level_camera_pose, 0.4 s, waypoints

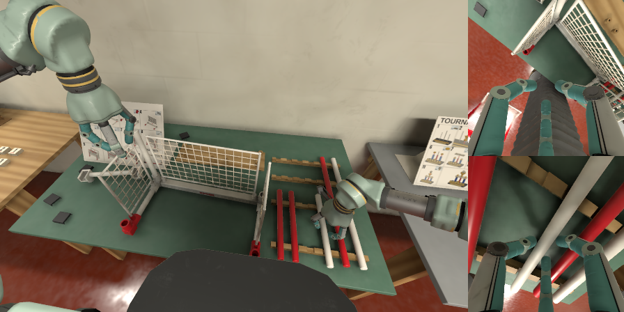R 333 684 300, 0 100 0, 99 0 -15, 37, tips 0 -26 147, 23 14 147, -23 13 147. L -275 317 338, 0 100 -1, 46 1 89, 36, tips 0 26 146, 23 -13 146, -23 -13 147. Base. Head 8 46. Camera 715, 0 72 69, 100 0 0
R583671325500600500599500485037t500500500i500500500m500500500 L431579335500600499546501589036t500500500i500500500m500500500 B500500500 E500500

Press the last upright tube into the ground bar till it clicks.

R583671325500600500599500485024t500504500i493497500m507496500 Li501500500m500499500
